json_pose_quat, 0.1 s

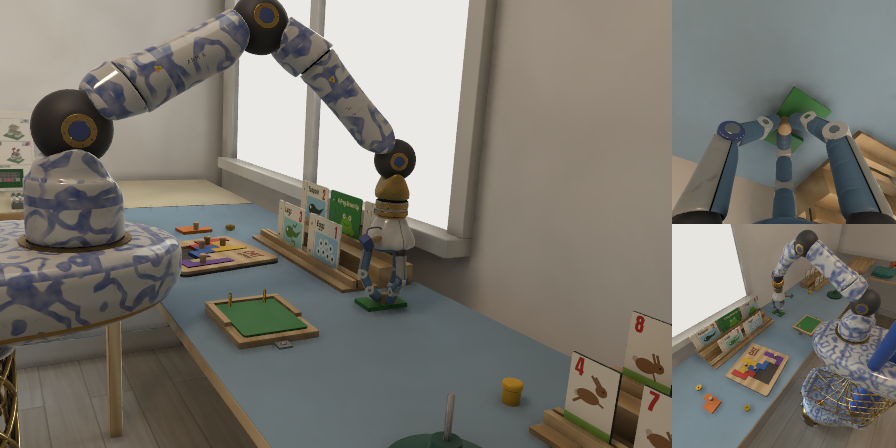R 571 -132 766, 0 -1 -100, 11 99 -1, 10, tips 0 -13 146, 12 7 146, -10 6 146. Base. Camera -138 -970 1127, 56 80 -21, 82 -56 6
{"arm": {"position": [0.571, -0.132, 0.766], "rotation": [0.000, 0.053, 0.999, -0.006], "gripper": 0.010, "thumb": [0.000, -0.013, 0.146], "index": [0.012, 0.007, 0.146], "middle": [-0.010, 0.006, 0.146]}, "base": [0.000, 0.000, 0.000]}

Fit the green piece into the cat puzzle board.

{"arm": {"position": [0.571, -0.132, 0.768], "gripper": 0.000, "thumb": [0.000, -0.002, 0.140], "index": [-0.003, -0.001, 0.136], "middle": [0.006, -0.003, 0.136]}}
